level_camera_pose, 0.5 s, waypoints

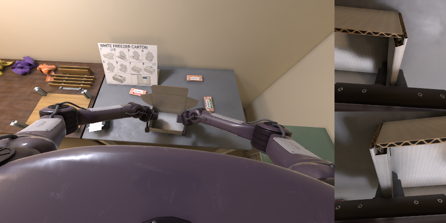R 120 819 345, 5 94 34, -99 1 12, 9. L -108 811 370, 6 93 36, -99 1 12, 13. Base. Camera 837, 0 89 45, 100 0 0
R530705336505594534401501512009 L473703342506593536401501512013 B500500500

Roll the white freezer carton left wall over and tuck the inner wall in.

R530706337506593537401502512000 L472703343505593536401501512011
